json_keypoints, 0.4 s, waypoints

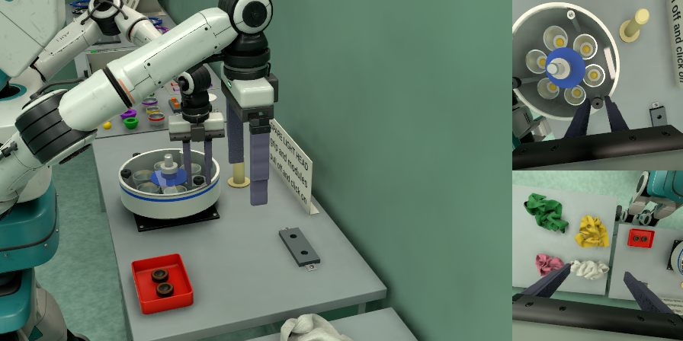R 462 -423 403, 0 0 -100, 0 100 0, 128. L 473 93 121, 0 0 -100, 100 -9 0, 35. Camera 246 -1251 866, 24 85 -47, 96 -27 0
{"right": {"points": [461.8, -423.2, 523.4, 461.9, -497.1, 403.4, 462.0, -349.1, 403.5]}, "left": {"points": [473.7, 93.0, 241.5, 500.5, 90.5, 121.4, 446.0, 95.3, 121.6]}}

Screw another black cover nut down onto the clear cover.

{"right": {"points": [461.5, -423.5, 522.9, 461.5, -497.4, 402.9, 461.6, -349.4, 403.0]}, "left": {"points": [474.2, 93.5, 241.7, 492.4, 96.2, 121.6, 455.2, 90.3, 121.8]}}
